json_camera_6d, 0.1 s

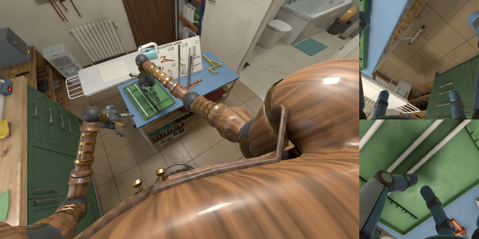R -259 -249 1004, -9 41 91, 77 -55 33, 14, tips 0 -17 179, 146 0 158, 0 17 179, -143 0 160. L -443 9 851, -10 11 99, 36 93 -7, 195, tips 0 110 179, 110 0 179, 0 -110 179, -110 0 179. Base. Camera 854, 0 -48 -88
{"right": {"position": [-0.259, -0.249, 1.004], "rotation": [-0.633, -0.728, 0.263, 0.768, -0.551, 0.326], "gripper": 0.014, "thumb": [0.000, -0.017, 0.179], "index": [0.146, 0.000, 0.158], "middle": [0.000, 0.017, 0.179], "ring": [-0.143, 0.000, 0.160]}, "left": {"position": [-0.443, 0.009, 0.851], "rotation": [0.927, -0.353, 0.131, 0.363, 0.929, -0.066], "gripper": 0.195, "thumb": [0.000, 0.110, 0.179], "index": [0.110, 0.000, 0.179], "middle": [0.000, -0.110, 0.179], "ring": [-0.110, 0.000, 0.179]}, "base": [0.000, 0.000, 0.000]}

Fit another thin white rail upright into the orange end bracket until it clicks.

{"right": {"position": [-0.275, -0.244, 1.024], "rotation": [-0.611, -0.712, 0.346, 0.791, -0.533, 0.299], "gripper": 0.014, "thumb": [0.000, -0.017, 0.179], "index": [0.146, 0.000, 0.158], "middle": [0.000, 0.016, 0.179], "ring": [-0.146, 0.000, 0.157]}, "left": {"position": [-0.443, 0.009, 0.851], "rotation": [0.927, -0.352, 0.131, 0.363, 0.930, -0.066], "gripper": 0.195, "thumb": [0.000, 0.110, 0.179], "index": [0.110, 0.000, 0.179], "middle": [0.000, -0.110, 0.179], "ring": [-0.110, 0.000, 0.179]}, "base": [0.000, 0.000, 0.000]}
